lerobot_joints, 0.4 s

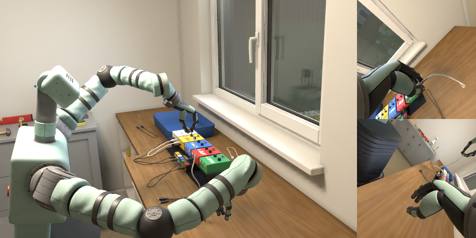R joints 69 62 -37 72 149 -115 -34, 555 -281 185, 0 0 -100, -14 99 0, 20, tips 13 23 104, 20 56 106, 5 55 105. L joints 134 51 -97 93 115 -85 97, 570 57 355, 0 0 -100, -100 -2 0, 7, tips 13 -30 104, 20 -48 105, 5 -50 106. Torso joints 187. Base. Camera 138 -1240 804, 28 92 -29, 95 -31 -5
{"right_j1.pos": 69.2, "right_j2.pos": 61.8, "right_j3.pos": -37.2, "right_j4.pos": 72.4, "right_j5.pos": 149.3, "right_j6.pos": -114.6, "right_j7.pos": -34.3, "right_grip.pos": 25, "right_thumb_x.pos": 12.9, "right_thumb_y.pos": 23.2, "right_thumb_z.pos": 104.2, "right_index_x.pos": 20.0, "right_index_y.pos": 56.1, "right_index_z.pos": 105.6, "right_middle_x.pos": 5.1, "right_middle_y.pos": 55.5, "right_middle_z.pos": 105.4, "left_j1.pos": 133.8, "left_j2.pos": 51.3, "left_j3.pos": -96.6, "left_j4.pos": 93.0, "left_j5.pos": 115.0, "left_j6.pos": -84.7, "left_j7.pos": 96.9, "left_grip.pos": 8, "left_thumb_x.pos": 12.8, "left_thumb_y.pos": -29.9, "left_thumb_z.pos": 104.3, "left_index_x.pos": 20.0, "left_index_y.pos": -48.3, "left_index_z.pos": 105.4, "left_middle_x.pos": 4.5, "left_middle_y.pos": -50.1, "left_middle_z.pos": 105.6, "t1.pos": 187.1, "forward.pos": 0.0, "left.pos": 0.0, "turn_left.pos": 0.0}

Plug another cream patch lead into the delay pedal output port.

{"right_j1.pos": 65.6, "right_j2.pos": 62.8, "right_j3.pos": -36.1, "right_j4.pos": 84.3, "right_j5.pos": 134.7, "right_j6.pos": -96.1, "right_j7.pos": -20.8, "right_grip.pos": 25, "right_thumb_x.pos": 12.7, "right_thumb_y.pos": 23.7, "right_thumb_z.pos": 104.5, "right_index_x.pos": 20.9, "right_index_y.pos": 55.7, "right_index_z.pos": 105.5, "right_middle_x.pos": 5.1, "right_middle_y.pos": 56.0, "right_middle_z.pos": 105.6, "left_j1.pos": 128.5, "left_j2.pos": 59.2, "left_j3.pos": -99.1, "left_j4.pos": 101.7, "left_j5.pos": 105.8, "left_j6.pos": -77.3, "left_j7.pos": 95.6, "left_grip.pos": 0, "left_thumb_x.pos": 14.7, "left_thumb_y.pos": -47.9, "left_thumb_z.pos": 97.3, "left_index_x.pos": 18.2, "left_index_y.pos": -39.7, "left_index_z.pos": 102.1, "left_middle_x.pos": 4.4, "left_middle_y.pos": -40.9, "left_middle_z.pos": 101.4, "t1.pos": 187.2, "forward.pos": -0.1, "left.pos": 0.0, "turn_left.pos": 0.0}
